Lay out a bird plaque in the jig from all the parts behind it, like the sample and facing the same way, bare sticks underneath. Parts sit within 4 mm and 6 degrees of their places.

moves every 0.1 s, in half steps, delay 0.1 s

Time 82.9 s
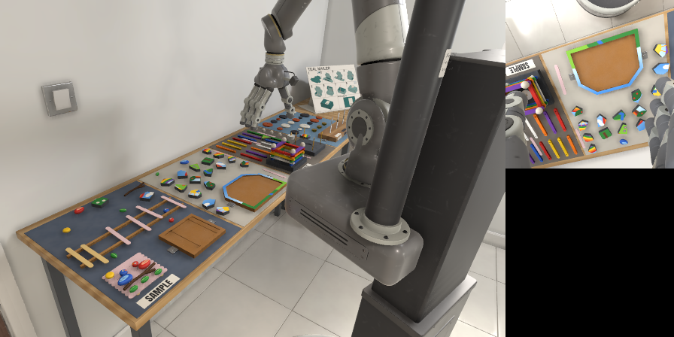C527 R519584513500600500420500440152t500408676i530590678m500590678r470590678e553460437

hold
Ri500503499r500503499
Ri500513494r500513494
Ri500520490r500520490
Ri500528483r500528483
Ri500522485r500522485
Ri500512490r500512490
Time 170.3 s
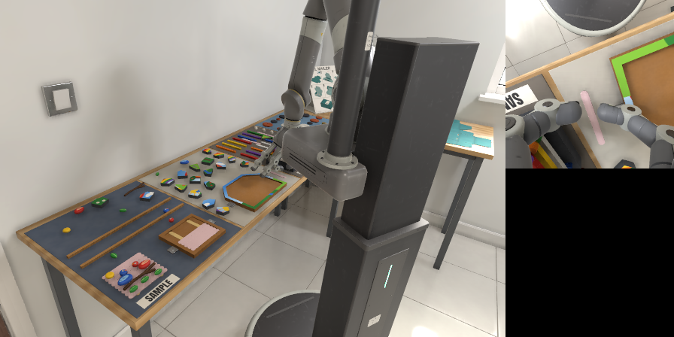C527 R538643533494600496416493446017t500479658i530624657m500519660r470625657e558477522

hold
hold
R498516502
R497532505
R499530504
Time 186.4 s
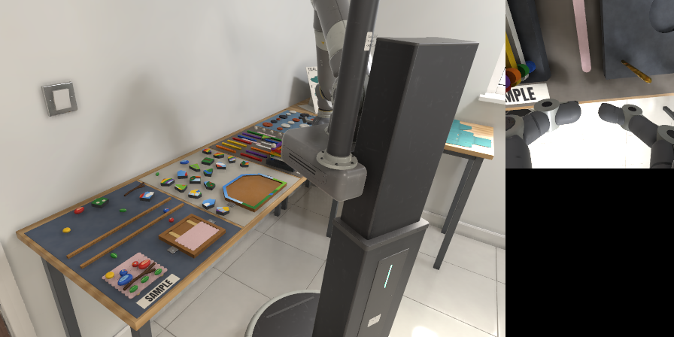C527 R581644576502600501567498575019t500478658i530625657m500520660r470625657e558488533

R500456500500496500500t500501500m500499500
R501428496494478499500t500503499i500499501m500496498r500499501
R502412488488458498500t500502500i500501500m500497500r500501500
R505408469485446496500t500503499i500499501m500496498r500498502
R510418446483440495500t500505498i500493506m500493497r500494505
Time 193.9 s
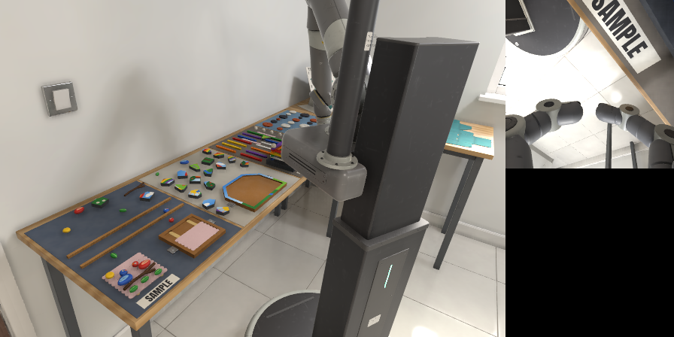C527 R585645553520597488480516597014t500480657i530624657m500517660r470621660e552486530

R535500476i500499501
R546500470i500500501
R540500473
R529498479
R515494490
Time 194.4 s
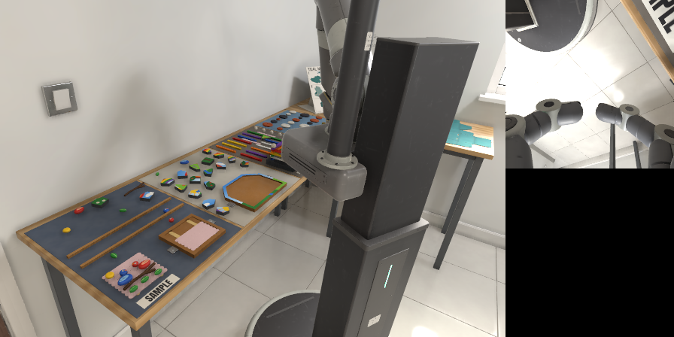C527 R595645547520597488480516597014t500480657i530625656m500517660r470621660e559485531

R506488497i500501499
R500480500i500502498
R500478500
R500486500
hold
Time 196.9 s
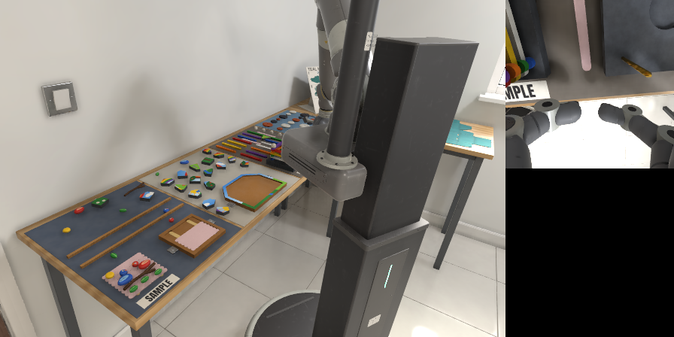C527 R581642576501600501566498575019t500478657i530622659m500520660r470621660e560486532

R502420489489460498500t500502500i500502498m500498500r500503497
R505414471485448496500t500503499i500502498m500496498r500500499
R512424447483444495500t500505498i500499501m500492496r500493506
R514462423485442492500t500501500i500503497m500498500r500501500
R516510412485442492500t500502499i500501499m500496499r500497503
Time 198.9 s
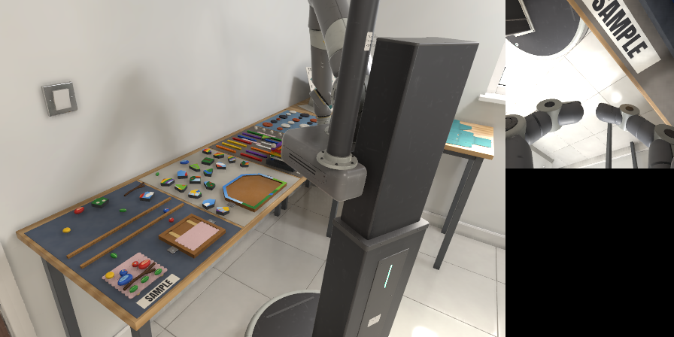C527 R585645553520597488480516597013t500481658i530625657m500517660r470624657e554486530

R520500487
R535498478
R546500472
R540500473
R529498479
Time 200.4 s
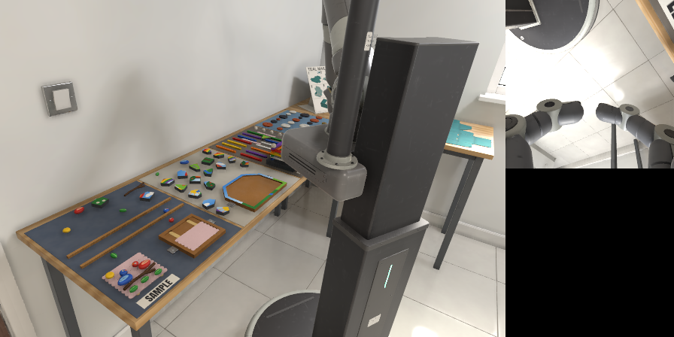C527 R597641546520597489480515597013t500481658i530625656m500517660r470624657e562481527

R477486546507540507500
R472490563509552509500
R463496575512562510500
R460502577514566510500
R461508575516562510500e491520518
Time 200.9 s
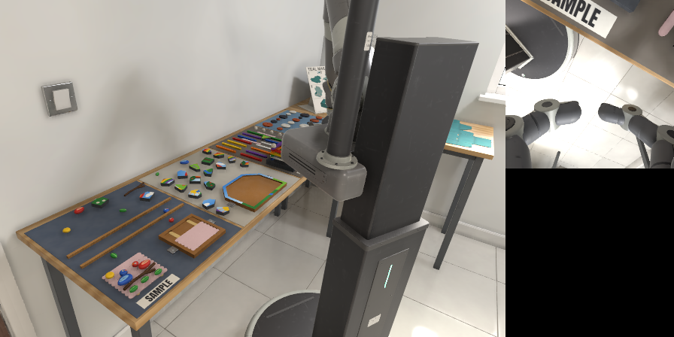C527 R589638560509599490521508597019t500478658i530625656m500520660r470624657e564481527

R466516568517556505500e487522518
R477526546515544504500e493522519
R488528524511532502500e499520518
R495518509506516501500e504510510
Re504502501
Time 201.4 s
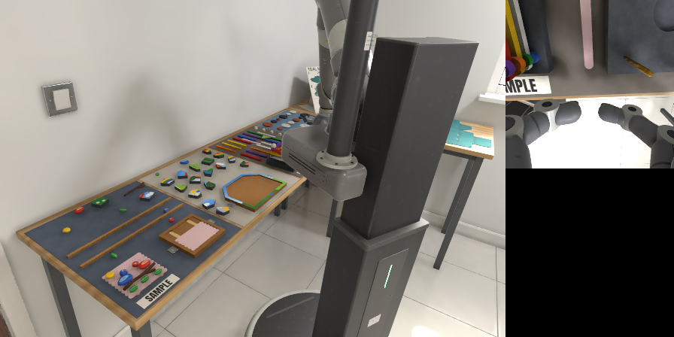C527 R581643576501600500565499576019t500478658i530625656m500520660r470624657e560487533

hold
R500498500500500500500
hold
hold
R500482500
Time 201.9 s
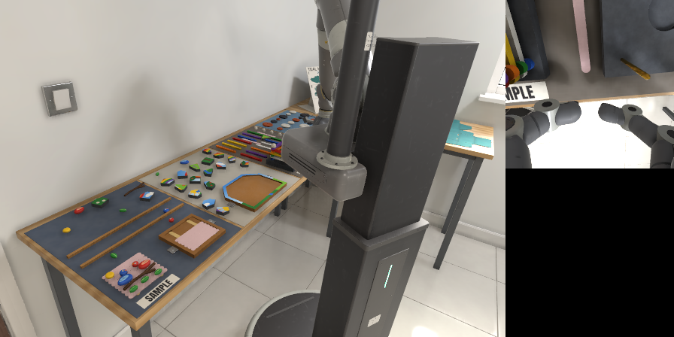C527 R581644576501600501566498575019t500478658i530625656m500520660r470624657e561487533

R500458500500496500500t500501500
R501434496494478499500t500503499i500498502m500496498r500499500
R502420488489460498500t500502500i500499500m500497500r500500499
R505416469487450496500t500503499i500498502m500496498r500499501
R511424445485444494500t500505498i500495504m500493496r500495504
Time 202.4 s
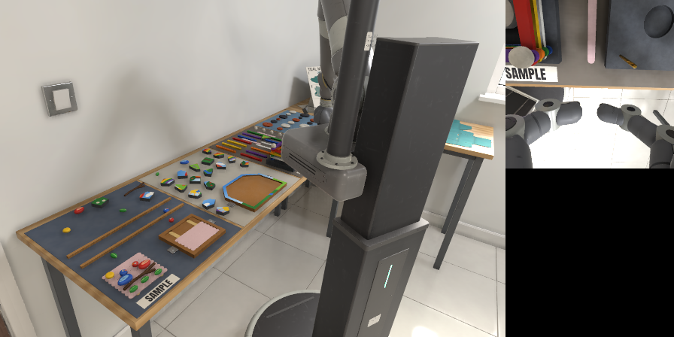C527 R581630575502600498553501585015t500480657i530625657m500518659r470623658e559479525

R514462423483442493500t500499501i500503498m500500501r500501500
R516510412484442490500t500501500i500502498m500498500r500499500
R511552431486444490500t500498502i500504496m500504503r500503497
R505574459488450490500t500499501i500502498r500501499
R503570479491460491500r500503497
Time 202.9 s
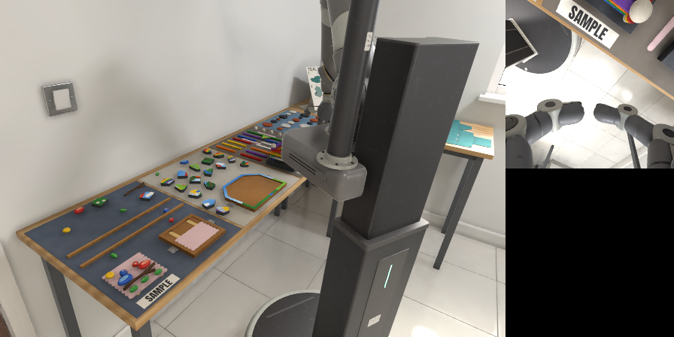C527 R585626556513599489502510599010t500481657i530623658m500515659r470620661e558472517

R501552492495472495500r500503497
R499526496497486496500r500505496
Rr500503497
hold
Rr500505496
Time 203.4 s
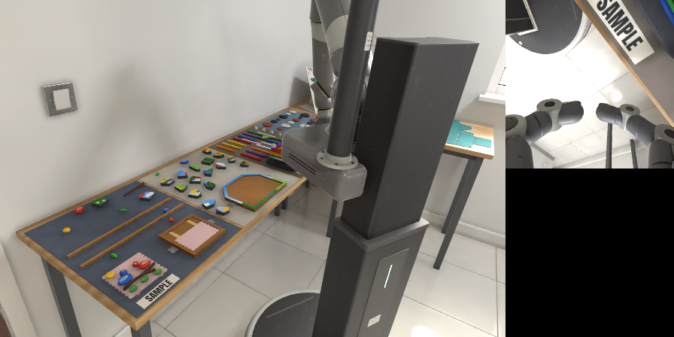C527 R585637553520597488480516597014t500481658i530624657m500517660r470621660e554480525

R502502500r500503497
R502520502
R501536504r500505496
R500532502r500503497
R500522500502500502500
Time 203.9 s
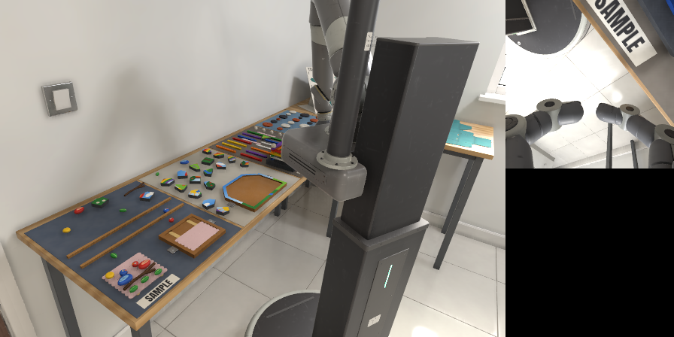C527 R586642554520597488480516597014t500480658i530624657m500517660r470619662e553483528

R500512498r500505496
R504508497r500503497
R509504494
R520500487r500505496
R535500476r500503497
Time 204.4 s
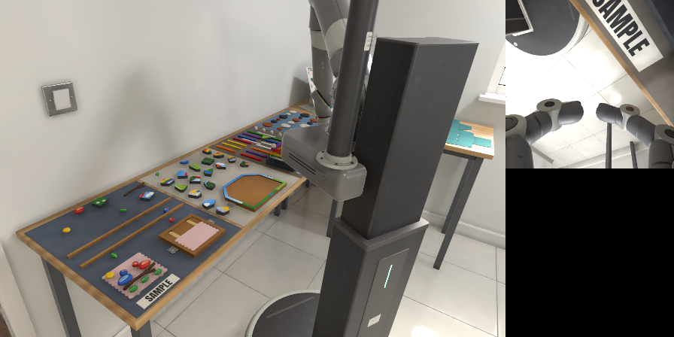C527 R586645553520597489480515597014t500480658i530624657m500517660r470619662e555486530

R544500473
R541500475r500505496
R531498481r500505496
R516494487
R504488497r500504496
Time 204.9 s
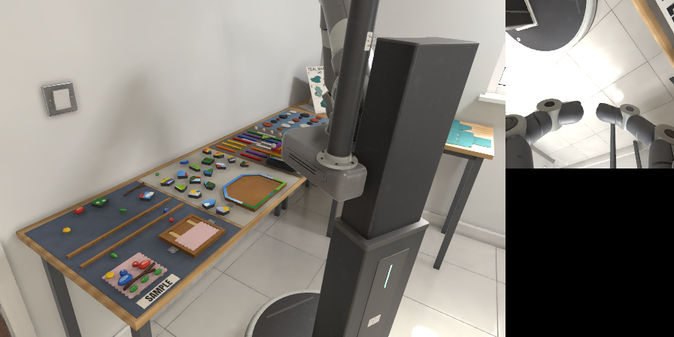C527 R596645547519597489480515597014t500480658i530624657m500517660r470621660e562484530

R500480500r500502498
R500478500
R500486500
hold
hold
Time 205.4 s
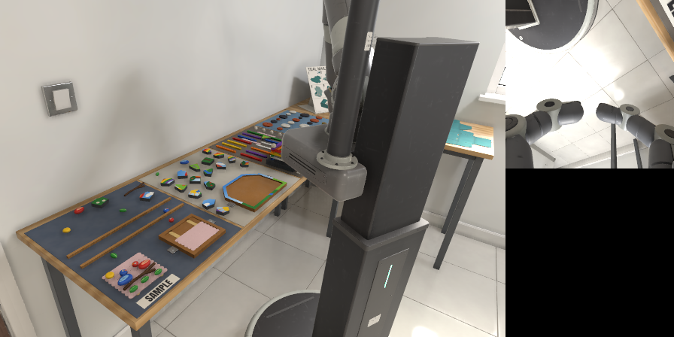C527 R597641546520597489480515597014t500480658i530624657m500517660r470624657e562481527

hold
R478500514
R456502527
R447506533
R452508530498500498500
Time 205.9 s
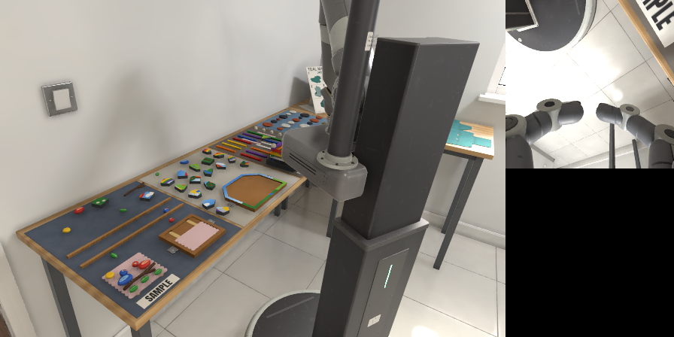C527 R592641549520597489480515597014t500480658i530624657m500517660r470625657e559481527

R473508519
R491508506
R500512500
R502516500
R502514500
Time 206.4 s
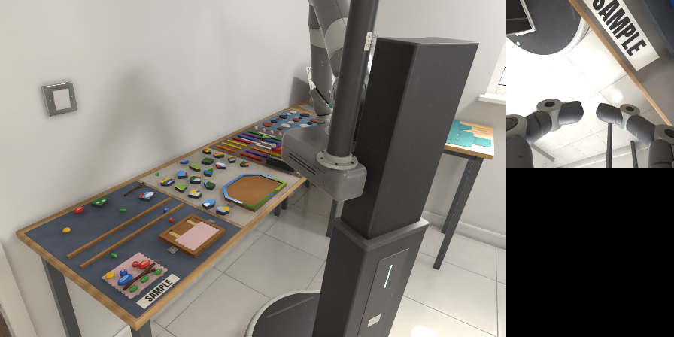C527 R585644553521597488480516597014t500480658i530624657m500517660r470625657e553485529

R502508498
R509504492i500499501
R520502487
R535500476500500500500
R546500470
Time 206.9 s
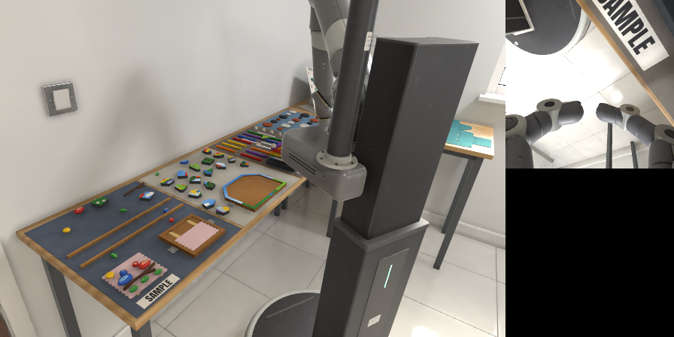C527 R588646552520597489480516597014t500480658i530626656m500517660r470625657e555486531

R540500473i500499501
R529498481
R515494490
R506486497i500501500
R502478500
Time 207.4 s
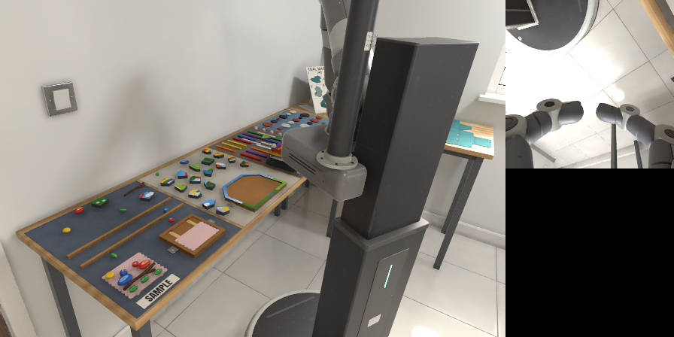C527 R597645546520597489480515597014t500480658i530624657m500517660r470625657e562484530

R500476500
R498484500
hold
hold
hold
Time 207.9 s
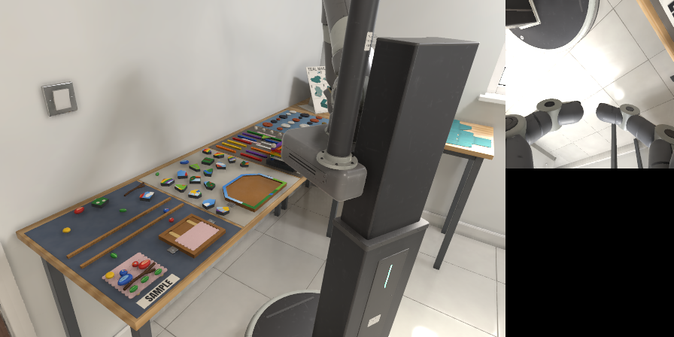C527 R597641546520597489480515597014t500480658i530624658m500517660r470625657e561481527

R474500516
R449502535
R438506540
R443508536
R467508522
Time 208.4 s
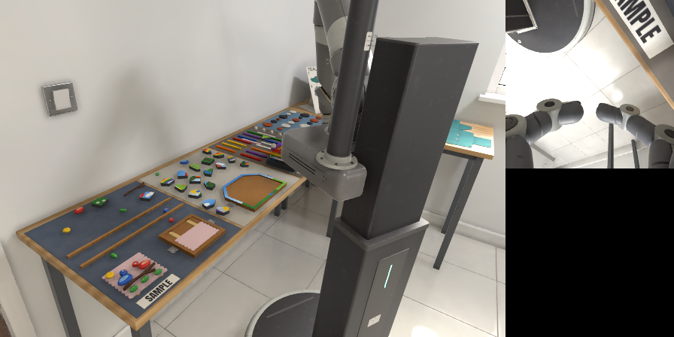C527 R588641552520597488480516597014t500480658i530624658m500517660r470625657e555483528

R491508508
R500512500
R502516500
R500514500
R500508500
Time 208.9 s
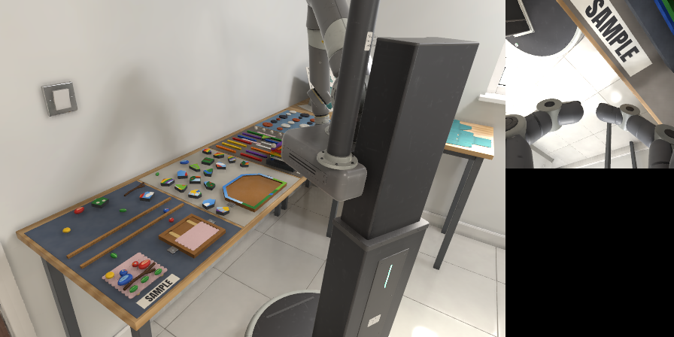C527 R583645555520597488480516597014t500480658i530624658m500518660r470625657e552486530

Ri500498501
Ri500498501
R500502500i500498502
Ri500497502
hold
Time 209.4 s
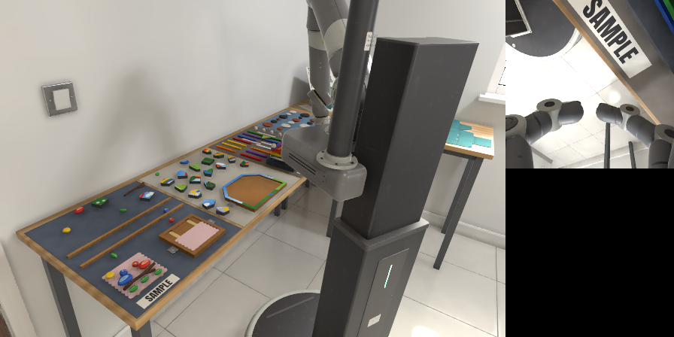C527 R583645555520597490480514597014t500480658i530622660m500518660r470625657e553486530

Ri500500499
R502502498i500504496
R504502497
R506500497
R507500495i500502498
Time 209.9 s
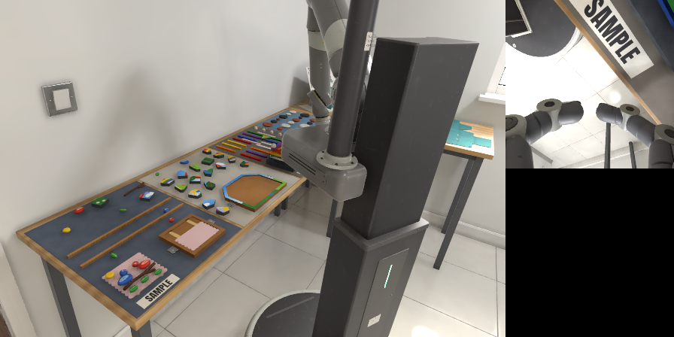C527 R584646554520597489480515597014t500480658i530625656m500518660r470625657e553486531

R509500494i500500501
R509500494i500499502
R509500492
R509500492i500497502
Ri500498502
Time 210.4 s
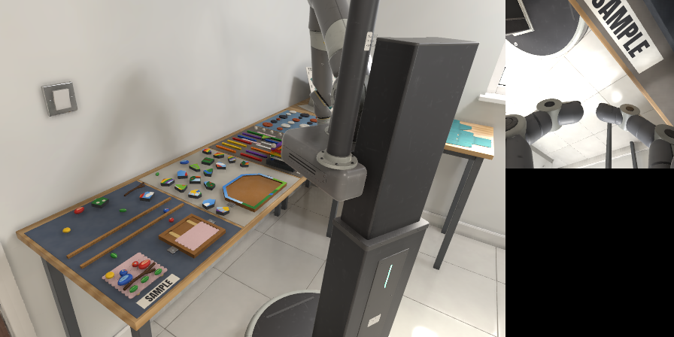C527 R586646553520597489480515597014t500480658i530627655m500518660r470625657e554486531

Ri500497503
Ri500497503
Ri500498501
hold
Ri500500499
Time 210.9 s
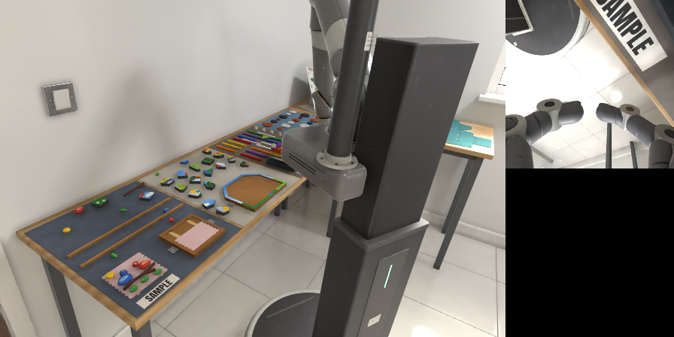C527 R587646553520597489480515597014t500480658i530624658m500518660r470625657e555486530

R504502497i500501499
R506500497
R509500494i500501499
R511500492i500498502
R513500492
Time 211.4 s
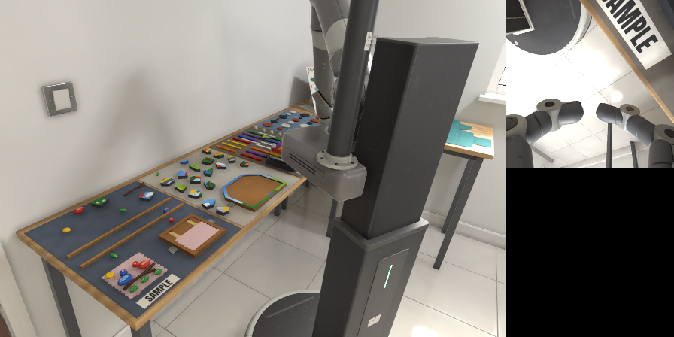C527 R588646552520597489480515597014t500480658i530626656m500518660r470625657e556486531

R515500492
R515500490i500497502
R516500487i500498502
R517502489i500497502
R515502492i500497503
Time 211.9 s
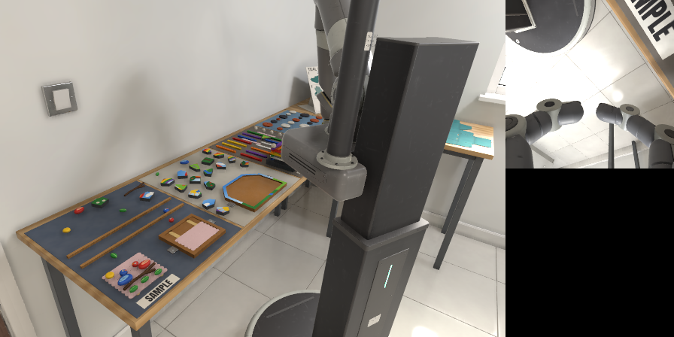C527 R591646549520597489480515597014t500480658i530624657m500518660r470625657e558485531

R511500492i500497503
R509500492i500497503
R505494495i500498502
R502486500i500499501
R500478500i500501499
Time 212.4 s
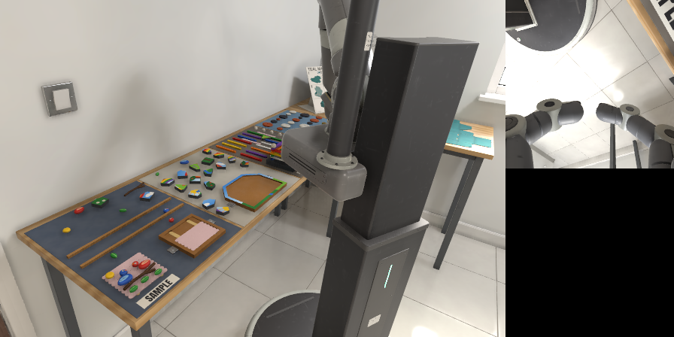C527 R595645547520597489480515597014t500480658i530623659m500518660r470625657e561484530

R500472500i500502498
R500482500
R500494500
hold
hold
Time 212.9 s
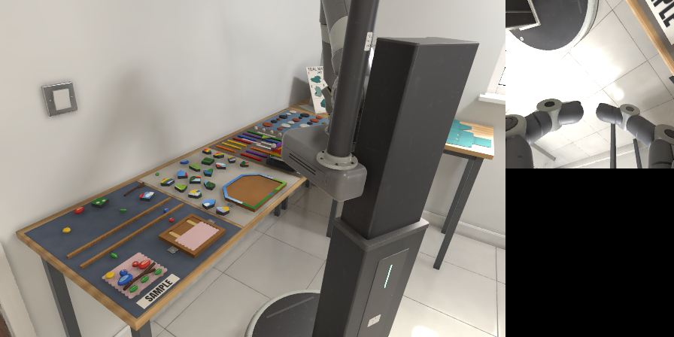C527 R595640547520597489480515597014t500480658i530624657m500518660r470625657e560481527

R494492511502512502500t500497500m500503500
R486486527505526505500
R479486544508540509500
R471492559510554511500
R465496572512562510500
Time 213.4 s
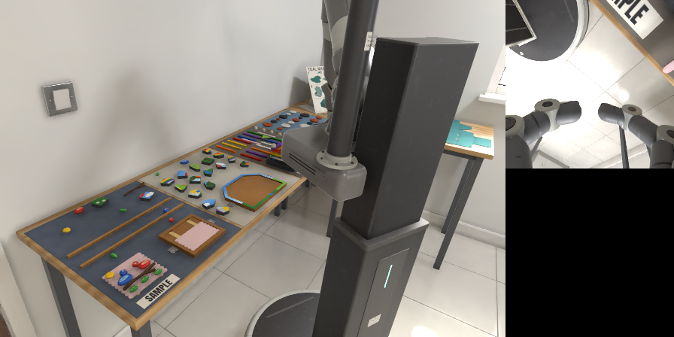C527 R592638551516598489493513599018t500478658i530624657m500520660r470625657e562479526

R461502575514566510500
R461510571515564508500
R468518564515558506500
R479526544513546504500
R487530522511532502500
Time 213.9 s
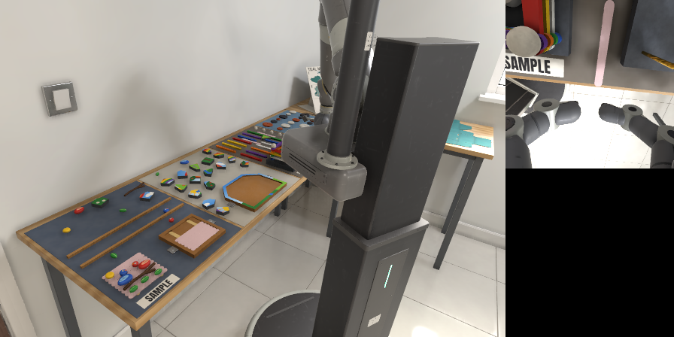C527 R581640572502600496555502584020t500478658i530624657m500520660r470625657e561484531

R495520507508516501500
hold
hold
R500498498500500500500
R500500500
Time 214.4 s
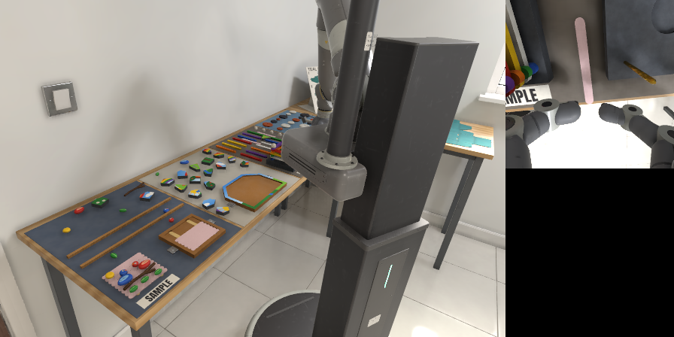C527 R580644576501600501567498574020t500478658i530624657m500520660r470625657e561487533

R500510500
R500526500
R500532500
R500526500
R500516500
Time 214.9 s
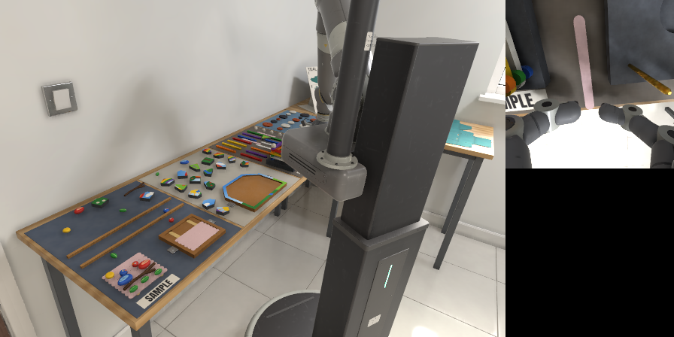C527 R580648576501600501567498574020t500478658i530624657m500520660r470625657e562490535

R500510500
R500506500
hold
R500502500t500505500m500496500
Rt500506500m500495500
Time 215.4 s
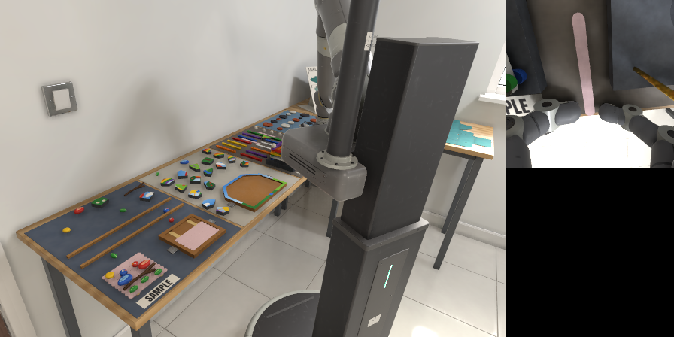C527 R580651576501600501567498574019t500478658i530624657m500520660r470625657e563492537

Rm500495500
Rm500495500
Rt500503501m500495500
Rm500495500
Rt500503500m500495500
